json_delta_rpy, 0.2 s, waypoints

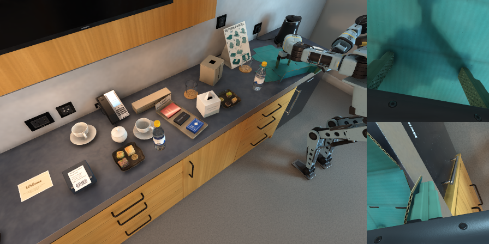R 396 -31 21, 30 -6 -95, -94 15 -31, 0. L 588 117 16, -9 1 -100, -17 -98 0, 100. Base. Camera -323 1529 1082, 56 -32 -76, -49 -87 0

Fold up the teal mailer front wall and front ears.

{"right": {"position": {"x": 34.4, "y": -12.4, "z": 0.0}, "rotation": {"roll": -0.2, "pitch": 0.7, "yaw": 0.0}}, "left": {"position": {"x": -2.5, "y": 0.7, "z": -7.2}, "rotation": {"roll": -0.5, "pitch": 0.7, "yaw": 0.3}}, "base": {"forward": 0.0, "left": -0.1, "turn_left": 0.0}}
